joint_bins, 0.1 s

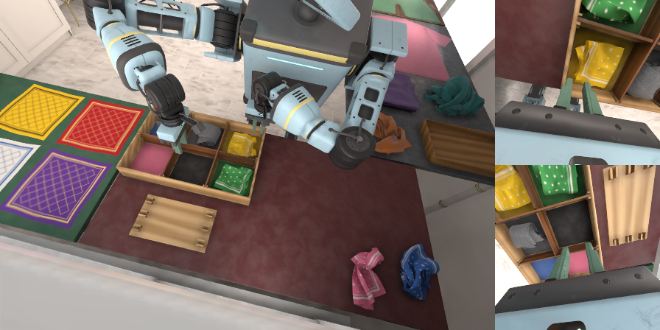R joints 144 59 -122 121 101 -78 -33, 419 -289 203, 1 1 -100, 100 -1 1, 30. L joints 102 -4 -94 123 79 -93 -52, 214 -68 121, 0 -1 -100, 1 -100 1, 20. Torso joints 444. Base. Camera 785 -43 793, -51 -4 -86, -22 97 9

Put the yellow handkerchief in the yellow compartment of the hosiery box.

128 128 128 128 128 128 128 70 129 128 129 129 129 127 128 46 128 128 128 128
